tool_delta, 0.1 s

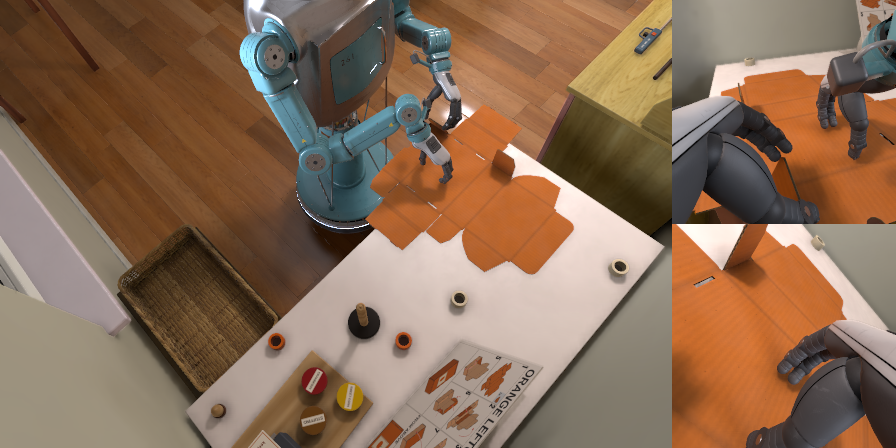R 161 1196 731, -4 100 -1, 71 2 -71, 63, tips 15 7 124, 21 86 126, 4 84 125. L 176 1148 870, -37 78 -51, -74 8 66, 55, tips 15 -11 124, 21 -81 125, 4 -82 125. Base. Camera 2021, -10 90 43, 99 11 0

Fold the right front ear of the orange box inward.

R485502489500512500488t500508500i500492500m500492501 L508486504497489501499t500499500i500500500m500500500 B500500500
